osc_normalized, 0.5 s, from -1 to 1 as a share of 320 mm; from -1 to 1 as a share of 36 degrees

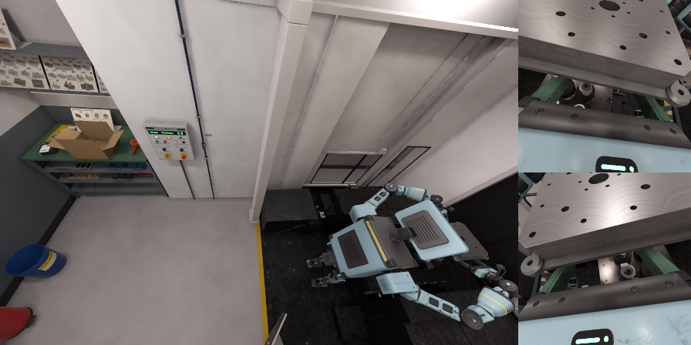R 568 -147 1309, 4 86 -51, 100 -4 1, 110. L 567 98 1307, 6 -86 -51, -100 -4 -4, 110. Base. Camera -1036 -308 2476, 13 62 -78, 99 -8 11

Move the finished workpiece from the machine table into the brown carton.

[0.014, -0.001, -0.016, 0.007, 0.025, 0.000, -1.00, 0.014, 0.001, -0.016, 0.007, 0.038, 0.006, -1.00, 0.000, 0.000, 0.000]
